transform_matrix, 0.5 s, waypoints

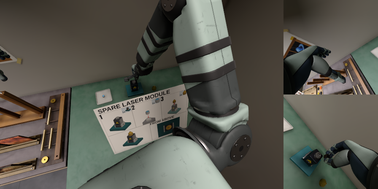R 501 -207 144, -1 1 -100, 98 -17 -1, 8, tips 12 29 104, 20 51 105, 5 48 104, -8 35 48. L 524 213 425, 0 0 -100, -100 0 0, 81, tips 13 10 103, 18 -89 104, 3 -89 105, -11 -90 102. Base. Head -29 60. Camera 113 -32 684, 43 -24 -87, -48 -88 0
right matrix: 0.174 0.985 -0.005 0.501 0.985 -0.174 0.009 -0.207 0.007 -0.007 -1.000 0.144; gripper: 0.008; thumb: 0.012 0.029 0.104; index: 0.020 0.051 0.105; middle: 0.005 0.048 0.104; ring: -0.008 0.035 0.048
left matrix: 0.000 -1.000 -0.003 0.524 -1.000 0.000 0.000 0.213 0.000 0.003 -1.000 0.425; gripper: 0.081; thumb: 0.013 0.010 0.103; index: 0.018 -0.089 0.104; middle: 0.003 -0.089 0.105; ring: -0.011 -0.090 0.102
base: 0.000 0.000 0.000
head: -0.498 1.051

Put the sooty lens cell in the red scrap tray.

right matrix: 0.595 0.804 -0.005 0.450 0.804 -0.595 0.007 -0.309 0.003 -0.009 -1.000 0.187; gripper: 0.000; thumb: 0.014 0.041 0.100; index: 0.019 0.044 0.103; middle: 0.004 0.044 0.102; ring: -0.008 0.036 0.047
left matrix: 0.000 -1.000 -0.002 0.524 -1.000 0.000 -0.001 0.213 0.001 0.002 -1.000 0.426
